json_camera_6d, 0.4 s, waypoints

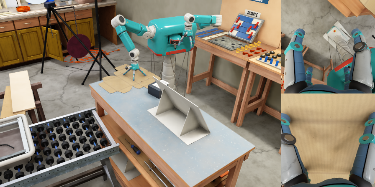R -51 -154 2229, 1 85 52, 9 -52 85, 126, tips 0 -94 110, 97 0 108, 0 97 107, -94 0 110. L 387 -419 2128, 0 84 54, -92 21 -34, 126, tips 0 73 123, 73 0 123, 0 -73 123, -73 0 123. Base. Camera 1067, 0 -84 -54
{"right": {"position": [-0.051, -0.154, 2.229], "rotation": [-0.996, -0.039, 0.077, 0.086, -0.524, 0.848], "gripper": 0.126, "thumb": [0.000, -0.094, 0.110], "index": [0.097, 0.000, 0.108], "middle": [0.000, 0.097, 0.107], "ring": [-0.094, 0.000, 0.110]}, "left": {"position": [0.387, -0.419, 2.128], "rotation": [0.399, 0.494, -0.772, -0.917, 0.213, -0.338], "gripper": 0.126, "thumb": [0.000, 0.073, 0.123], "index": [0.073, 0.000, 0.123], "middle": [0.000, -0.073, 0.123], "ring": [-0.073, 0.000, 0.123]}, "base": [0.000, 0.000, 0.000]}

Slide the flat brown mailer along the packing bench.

{"right": {"position": [-0.049, -0.150, 2.236], "rotation": [-0.997, -0.040, 0.072, 0.082, -0.531, 0.843], "gripper": 0.126, "thumb": [0.000, -0.091, 0.111], "index": [0.093, 0.000, 0.112], "middle": [0.000, 0.094, 0.109], "ring": [-0.089, 0.000, 0.114]}, "left": {"position": [0.386, -0.418, 2.127], "rotation": [0.399, 0.495, -0.772, -0.917, 0.213, -0.338], "gripper": 0.126, "thumb": [0.000, 0.073, 0.123], "index": [0.073, 0.000, 0.123], "middle": [0.000, -0.073, 0.123], "ring": [-0.073, 0.000, 0.123]}, "base": [0.000, 0.000, 0.000]}
